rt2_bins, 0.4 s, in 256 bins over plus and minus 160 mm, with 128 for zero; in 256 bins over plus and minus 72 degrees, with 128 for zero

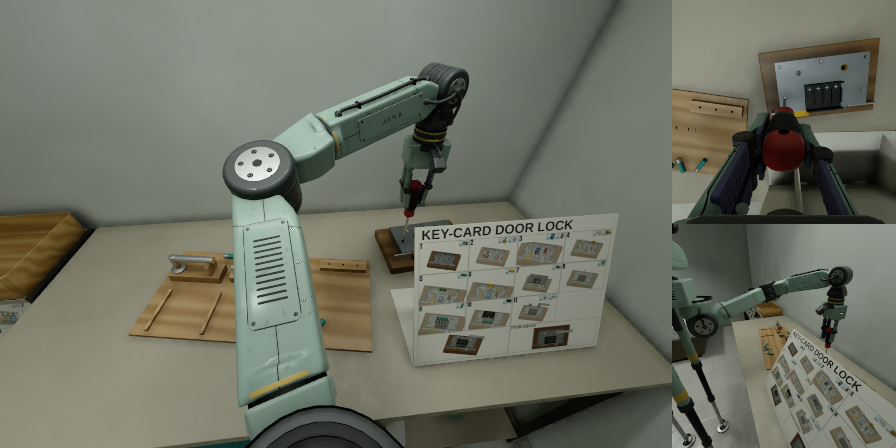R 736 -251 983, 0 0 -100, -3 -100 0, 30. Base. Camera 239 -9 1356, 74 -8 -66, -10 -99 0

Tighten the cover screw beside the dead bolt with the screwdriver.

0 130 130 128 128 128 36 210 128 128 128
